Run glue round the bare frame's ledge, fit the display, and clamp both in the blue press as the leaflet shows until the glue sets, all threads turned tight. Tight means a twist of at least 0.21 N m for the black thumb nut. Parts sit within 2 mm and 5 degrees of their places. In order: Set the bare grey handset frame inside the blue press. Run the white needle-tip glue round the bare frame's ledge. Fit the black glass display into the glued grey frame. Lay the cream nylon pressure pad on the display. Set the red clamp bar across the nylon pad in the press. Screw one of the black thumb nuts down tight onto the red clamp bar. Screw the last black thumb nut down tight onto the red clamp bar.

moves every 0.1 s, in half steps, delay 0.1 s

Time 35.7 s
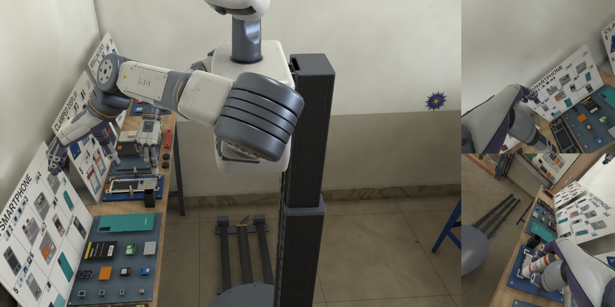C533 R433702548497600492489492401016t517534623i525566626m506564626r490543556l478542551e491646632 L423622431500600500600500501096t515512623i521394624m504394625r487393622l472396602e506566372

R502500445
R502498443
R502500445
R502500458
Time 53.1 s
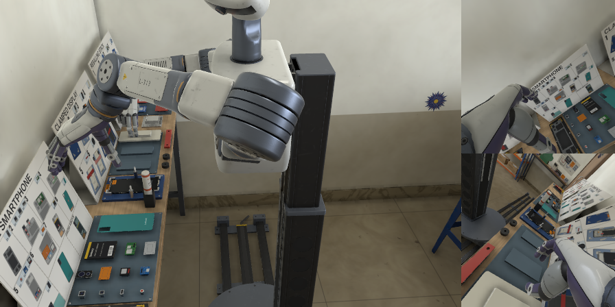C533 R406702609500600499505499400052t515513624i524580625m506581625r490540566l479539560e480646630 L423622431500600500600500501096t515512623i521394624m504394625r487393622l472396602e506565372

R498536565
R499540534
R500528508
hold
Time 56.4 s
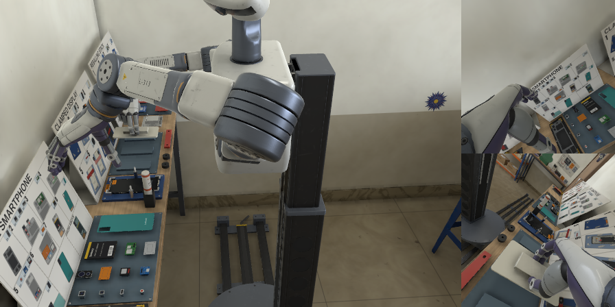C533 R408698597499600498505498400031t515524624i524570625m507570625r491541557l479540552e483644632 L423622431500600500600500501096t515512623i521394624m504394625r487393622l472396602e506566372

R513498388
R511498390496500501500r500501499l500501499
R511498390496500501500
R511498390496500501500
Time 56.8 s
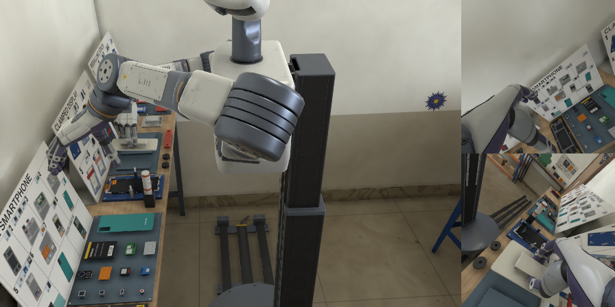C533 R411698572497600496505496400031t515524624i524570625m507570625r490541557l478541551e481651629 L423622431500600500600500501096t515512623i521394624m504394625r487393622l472396602e506566372

R511498390496500501500r500502499
R511498390496500501500
R512504392497500503500
R511524409497500503500
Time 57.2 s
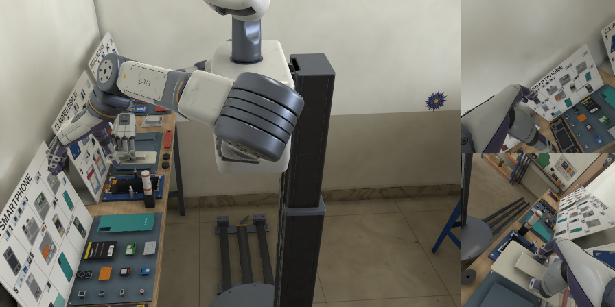C533 R412698553497600494505494400031t515524624i524570625m507570625r490543556l478542551e477657624 L423622431500600500600500501096t515512623i521394624m504394625r487393622l472396602e506566372

R507546433496500501500
R504554465
R503546489498500501500
R500528500
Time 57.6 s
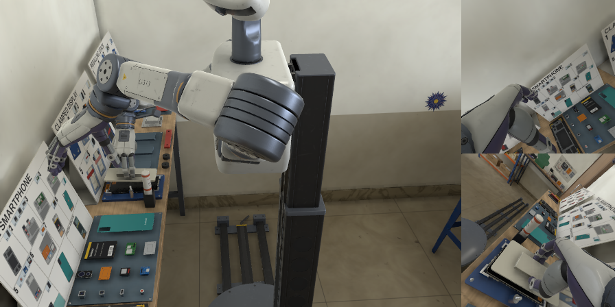C533 R414705539496600492505492400031t515524624i524570625m507570625r490543556l478542551e474664618 L423623431500600500600500501096t515512623i521394624m504394625r487393622l472396602e506566372

hold
hold
hold
R502504499
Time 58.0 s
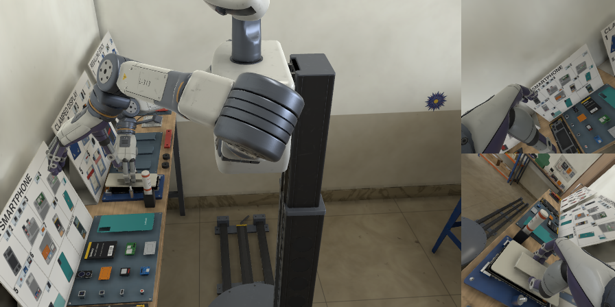C533 R414709539495600492505492400031t515524624i524570625m507570625r490543556l478542551e474666617 L423622431500600500600500501096t515512623i521394624m504394625r487393622l472396602e506566372

R502508501
R502512501498500501500
R502510499
R504506501
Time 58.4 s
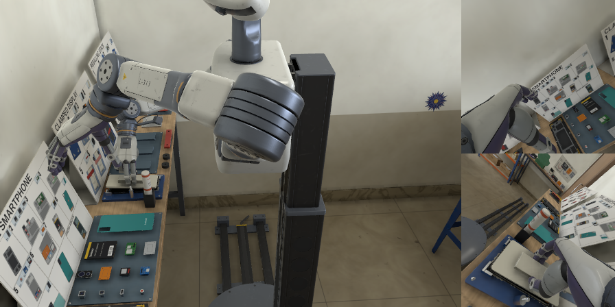C533 R414711539495599491505491401031t515524624i524570625m507570625r490543556l478542551e475666617 L423622431500600500600500501096t515512623i521394624m504394625r487393622l472396602e506566372

R508502500
R504504501500500494500
R500506500501500489500
R497506505
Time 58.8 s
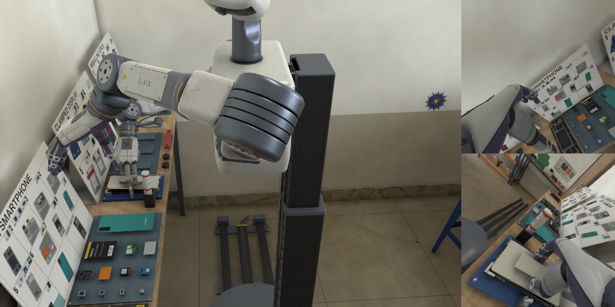C533 R415712539499600491505491401031t515524624i524570625m507570625r490543556l478542551e475667617 L423622431500600500600500501096t515512623i521394624m504394625r487393622l472396602e506566372

R498502509503500495500t504519495
R500504506510502499500
R499504498517500501500
R500506494
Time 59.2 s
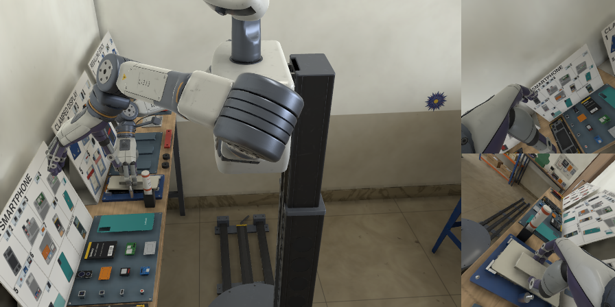C533 R414713540500600495504495400031t516524624i524570625m507570625r490543556l478542551e474666616 L423623431500600500600500501096t515512623i521394624m504394625r487393622l472396602e506566372

R500502494
hold
hold
R500500500
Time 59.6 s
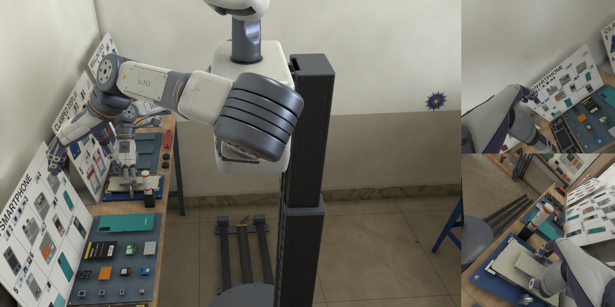C533 R414713539500600499505499400031t516524624i524570625m507570625r490543556l478542551e472667615 L423622431500600500600500501096t515512623i521394624m504394625r487393622l472396602e506566372

hold
hold
R500490500494502502500e502490508
R500480500491502505500
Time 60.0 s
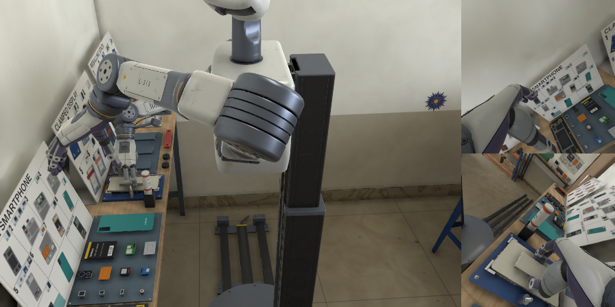C533 R414713539500600499505499400031t516524624i524570625m507570625r490543556l478542551e472667615 L423622431500600500600500501096t515512623i521394624m504394625r487393622l472396602e506566372

R498476501490502507500
R500478500490500507500t501519495m499491498
R498484501493500504500
hold
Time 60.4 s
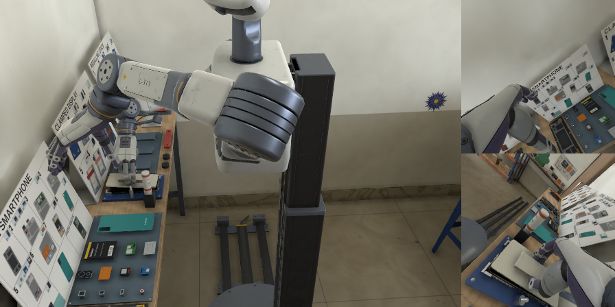C533 R414709539495600492505492400031t516524624i524570625m506570625r490543556l478542551e474665618 L423622431500600500600500501096t515512623i521394624m504394625r487393622l472396602e506566372

hold
R500500500
hold
R500502500498498501500
R500508500499496502500
R501512502499496502500
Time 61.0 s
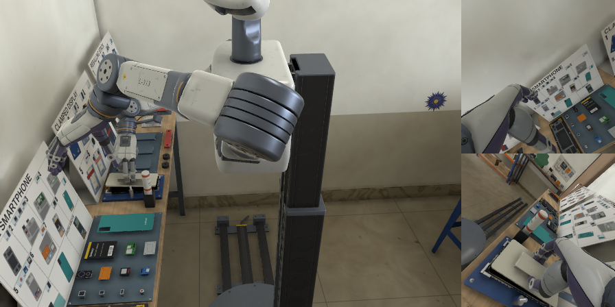C533 R414709539495600491505491400031t516524624i524570625m506570625r490543556l478542551e475665618 L423622431500600500600500501096t515512623i521394624m504394625r487393622l472396602e506566372

R502512501499496502500
R504510501499496502500
R508504500
R506502500499498498500
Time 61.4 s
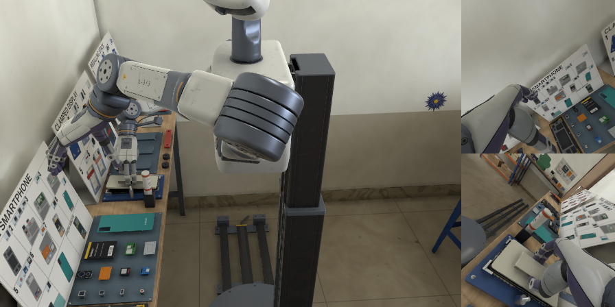C533 R414711539494599490508490401031t516524624i524570625m506570625r490543556l478542551e475665618 L423622431500600500600500501096t515512623i521394624m504394625r487393622l472396602e506566372

R502504499502500491500
R499506502501500489500
R498504507
R498504509506500498500
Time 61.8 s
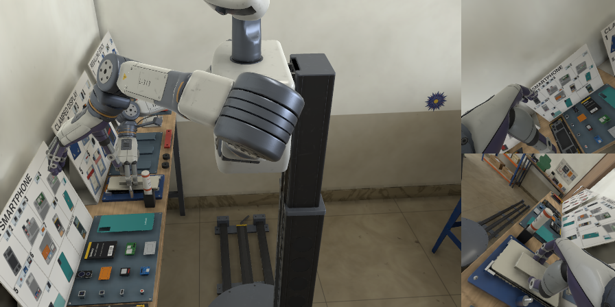C533 R415712539498600490508491401031t515524624i524570625m506570625r490543556l478542551e474666617 L423623431500600500600500501096t515512623i521394624m504394625r487393622l472396602e506566372

R499504502515500500500
R501504496516500499500t500518495i499489497
R500504494
R499502496
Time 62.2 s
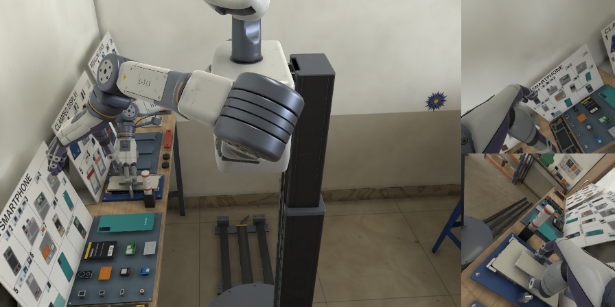C533 R414713539499600497508497400031t516524624i524570625m506570625r490543556l478542551e472666616 L423623431500600500600500501096t515512623i521394624m504394625r487393622l472396602e506566372

hold
hold
hold
R500502500t500514497i499492498m500493498
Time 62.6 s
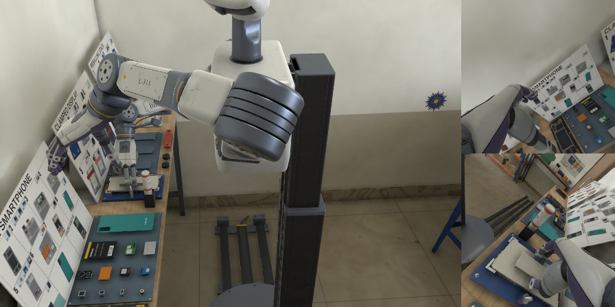C533 R414713539499600498508498400031t516524624i524570625m506570625r490543556l478542551e472666616 L423622431500600500600500501096t515512623i521394624m504394625r487393622l472396602e506566372

Rt500505499i500497499m500498499
R500500500t500499500i500501500m500501500
R500496500t500497500i500503500m500503500
R500486500t500495500i500505500m500505500
R500474500498502501500t500491500i500509500m500509500r500498504l500498504
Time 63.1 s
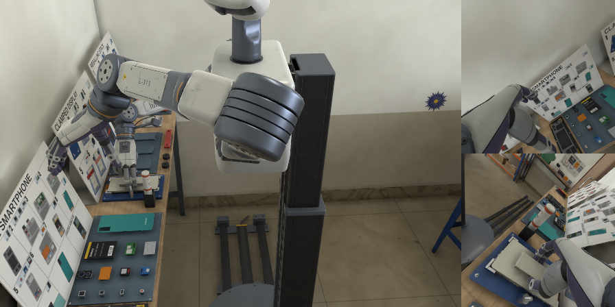C533 R414713539499600498508498400036t516521624i524572625m506572625r490543556l478542551e472666616 L423622431500600500600500501096t515512623i521394624m504394625r487393622l472396602e506566372

R502454506500512500500t500493500i500507500m500507500l500499503
R504442513500524500500i500504500r500498507l501498506
R508442533500534500500l500499503
R514456554500540500500r500500503l500500502
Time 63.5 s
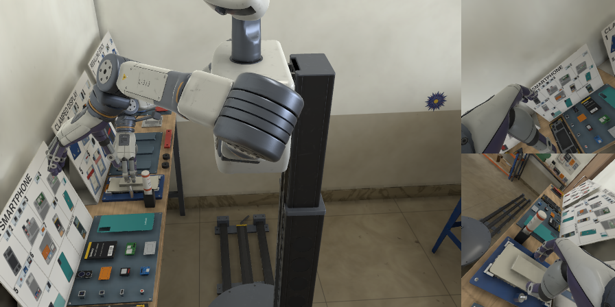C533 R415705540499600498500498400050t515514624i524579625m506579625r490541560l478540554e473663619 L423623431500600500600500501096t515512623i521394624m504394625r487393622l472396602e506566372

R519474572500542500500r500500502l500500502
R521492579499542498500r500500502
R522502581499542498500
R519506580499542498500r500500502l500500502
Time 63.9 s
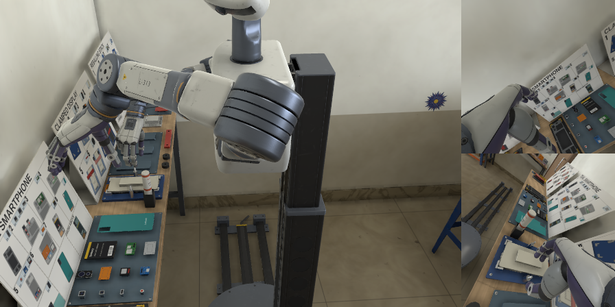C533 R419700555499600499469498405051t515514624i524579625m506580625r490541564l478539558e488647632 L423622431500600500600500501096t515512623i521394624m504394625r487393622l472396602e506566372

R520506582500542500500
R519504580500542500500r500499501
R521504579502542499500l501500501
R519504580502542499500
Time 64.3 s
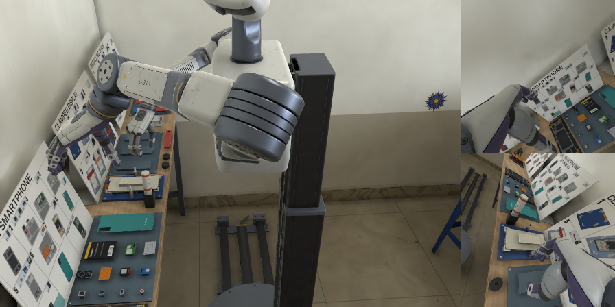C533 R422700569499600499446498416051t515514624i524579625m506580625r490541566l478540559e496628638 L423622431500600500600500501096t515512623i521394624m504394625r487393622l472396602e506566372

R519504580500542500500
R518504580500542500500
R519502580500540500500
R519502580500540500500
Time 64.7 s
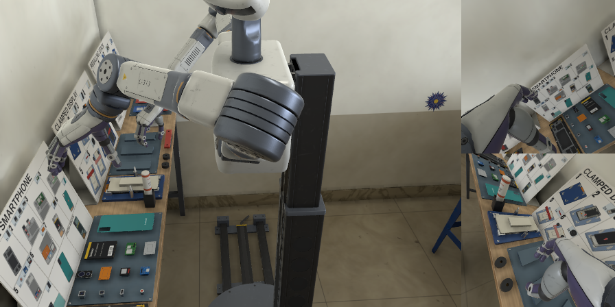C533 R426701584499600499424499435051t515514624i524579625m506580625r490540566l479539560e494600637 L423623431500600500600500501096t515512623i521394624m504394625r487393622l472396602e506566372

R522504581500542500500
R521506579499542498500
R522506581499542498500
R519510580501542498500
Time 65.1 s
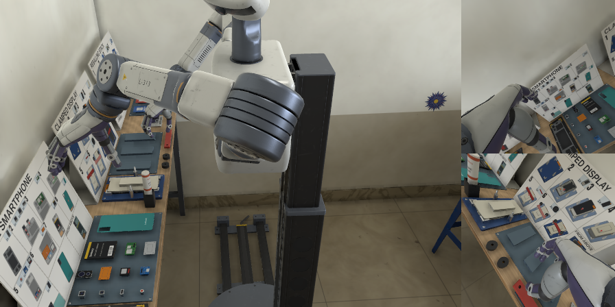C533 R430702600499600499409499459051t515514624i524579625m506580625r490540566l479539560e504596637 L423622431500600500600500501096t515512623i521394624m504394625r487393622l472396602e506566372

R517526570502544499500
R515542556502540499500
R508552535500532500500
R505548517499518498500
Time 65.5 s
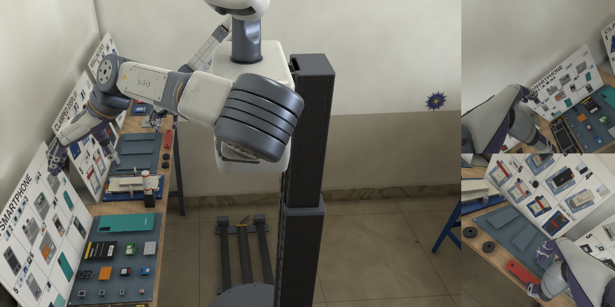C533 R434708615499600500401499489051t515514624i524579625m506580625r490540566l479539560e516605637 L423622431500600500600500501096t515512623i521394624m504394625r487393622l472396602e506566372

R501530504500508500500
R500512500
hold
hold
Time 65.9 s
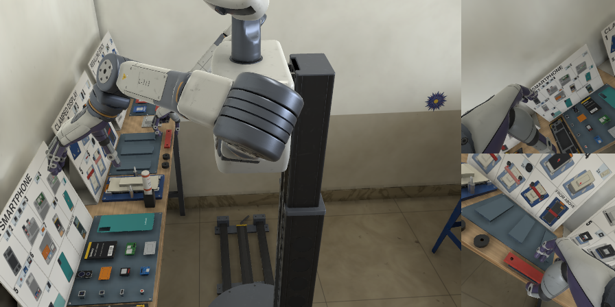C533 R434713616499600500400499495051t515514624i524579625m506580625r490540566l479539560e515608637 L423623431500600500600500501096t515512623i521394624m504394625r487393622l472396602e506566372

hold
R499512498t500505500i500495500m500495500
R499524498
R499528498i500495500m500495500
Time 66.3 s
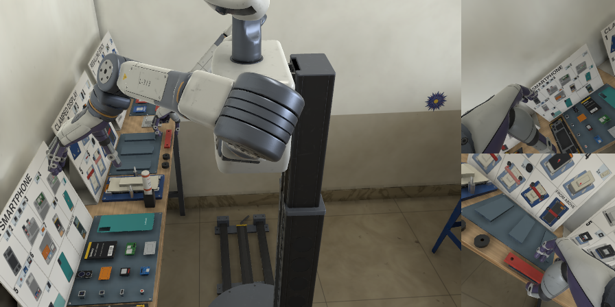C533 R434714616499600500400499495047t516516624i524577625m506577625r490540566l479539560e514610638 L423622431500600500600500501096t515512623i521394624m504394625r487393622l472396602e506566372

R500524500t499504500i500496500m500496500
R499514498
Rt500501500i500499500m500499500
R500500500502500499500t501507499i499496500m500496499r500500499l500500499
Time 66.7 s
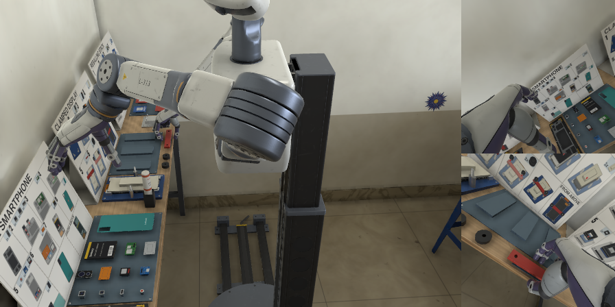C533 R434718616499600500400499495037t515520624i524572625m506572625r490540566l479539560e513612638 L423622431500600500600500501096t515512623i521394624m504394625r487393622l472396602e506566372

Rt500502500i500498500m500498499r499500500
Rt501510498i499494499m500494498r500501498l500500498
Rt500498501i500502500m500502501r500500501l500499500
Rt500508501i500489500m500490501
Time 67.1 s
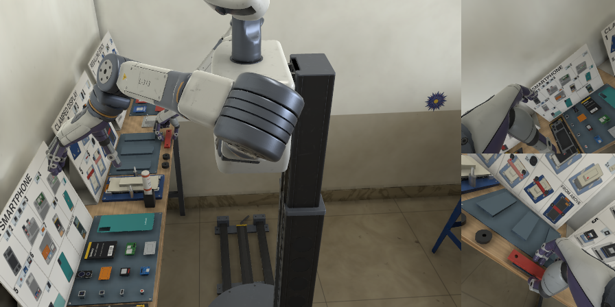C533 R434718616500600500400500495027t516526623i523568625m506568624r490540565l479540559e513612638 L423622431500600500600500501096t515512623i521394624m504394625r487393622l472396602e506566372

Rt499507501m500490501l500500501
Rt500508500i500492500m500492500
Rt500504498i500500499m500500498r500500499
Rt501512496i499498498m500498497r500500497l500500498
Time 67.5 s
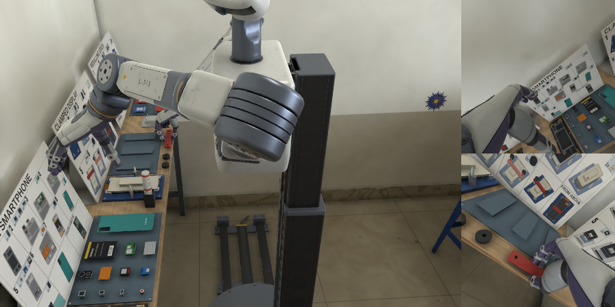C533 R434718616500600500400500495019t515528625i524562626m506562626r490540566l479539559e513612638 L423622431500600500600500501096t515512623i521394624m504394625r487393622l472396602e506566372

Rt502517494i499495497m500494496l501500497
R500492500t501515496i499493498r500500497
R500478500i499492498m500492498r500500497l501501497
R498456494r500500497
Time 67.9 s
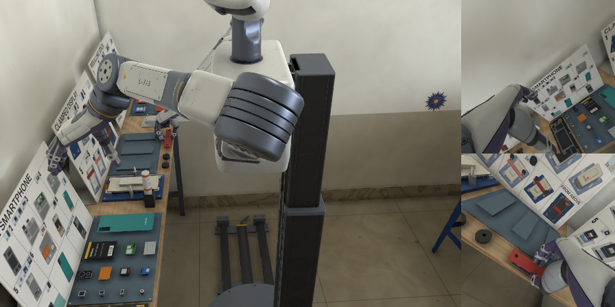C533 R434718616500600500400500495017t515531623i524564625m506564624r490540563l479539557e513612638 L423622431500600500600500501096t515512623i521394624m504394625r487393622l472396602e506566372

R497436482r500500497l500500498
R490432459r500500497l500500498
R481446428
R476468405m499493497r500501497l500501498
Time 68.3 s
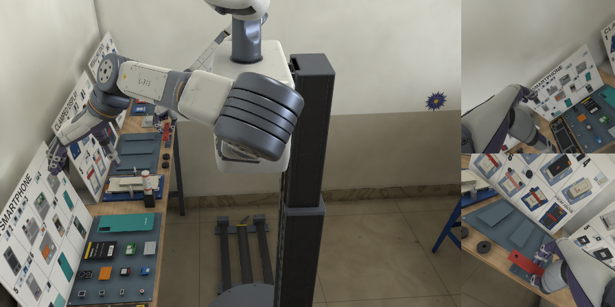C533 R434707612500600501400500495017t515531624i524563625m507563625r490540560l479540554e517606637 L423622431500600500600500501096t515512623i521394624m504394625r487393622l472396602e506566372

R471484394
R472494391
R472496391t502515495r499501499l500501499
R472494391
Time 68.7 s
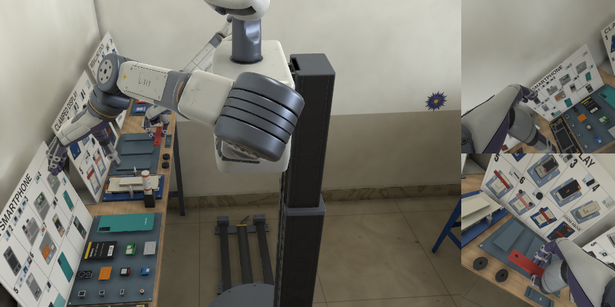C533 R428703590500600501400500495017t515531624i524563625m506563625r490541557l479541552e504614639 L423622431500600500600500501096t515512623i521394624m504394625r487393622l472396602e506566372

R473494393
R472496391r500502499l500500499
R471496390
R472496391
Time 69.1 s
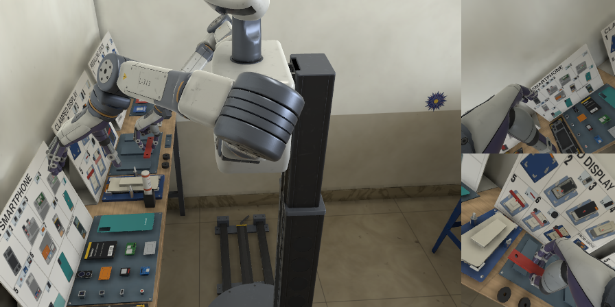C533 R423702571500600500400500495017t516531624i524563625m506563625r490542557l478542551e489622638 L423622431500600500600500501096t515512623i521394624m504394625r487393622l472396602e506565372

R473494393
R474498397
R475502401e396548437
R481514422
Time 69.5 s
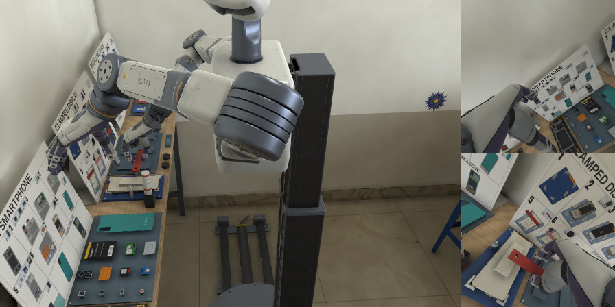C533 R416701548500600500400500495017t516531624i524563625m506563625r490543556l478541551e462636626 L423622431500600500600500501096t515512623i521394624m504394625r487393622l472396602e506565372

R487524450
R494526479
R498514494
R502504499t500514496
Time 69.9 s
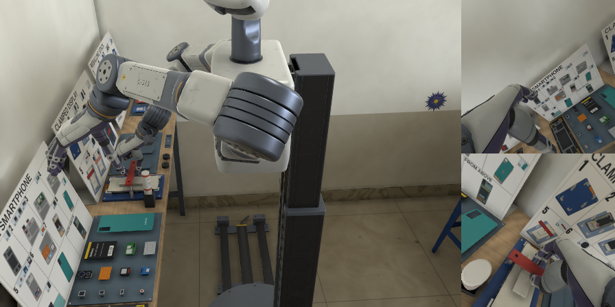C533 R414705539500600501400500495017t516531624i524563625m506563625r490543556l478541551e456641621 L423623431500600500600500501096t515512623i521394624m504394625r487393622l472396602e506565372

hold
hold
hold
R500504500
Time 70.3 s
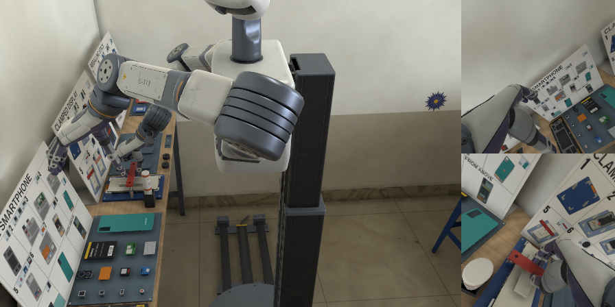C533 R414705539500600500400500495017t515531624i524563625m506563625r490543556l478541551e456641621 L423622431500600500600500501096t515512623i521394624m504394625r487393622l472396602e506565372

R501508502
R501512502502498499500
R501514502
R500514500
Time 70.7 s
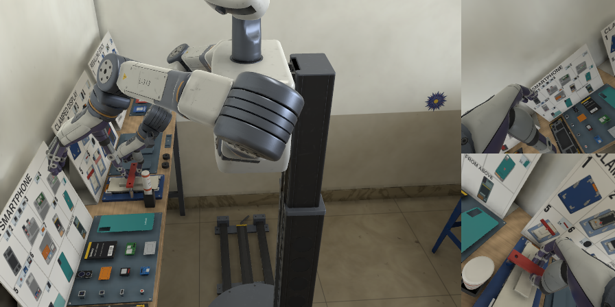C533 R414707539500600501400500494017t515531624i524563625m506563625r490543556l478541551e456642620 L423622431500600500600500501096t515512623i521394624m504394625r487393622l472396602e506565372

R500512500
R500512500
R502512499
R500512500
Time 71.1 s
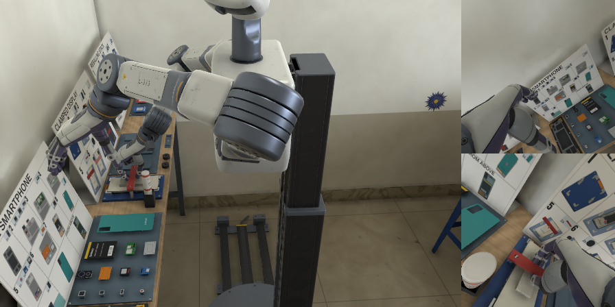C533 R414709539500600501400500494017t515531624i524563625m506563625r490543556l478541551e456643620 L423622431500600500600500501096t515512623i521394624m504394625r487393622l472396602e506565372

R500508500
hold
R500500500
hold
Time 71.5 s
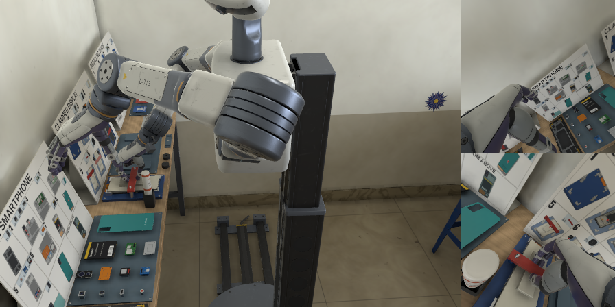C533 R414711539500600501400500494017t515531624i524563625m506563625r490543556l478541551e456644620 L423622431500600500600500501096t515512623i521394624m504394625r487393622l472396602e506565372

hold
hold
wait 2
R500502500t501508498i499496499m500496499
Rt500501500i500499500m500499500
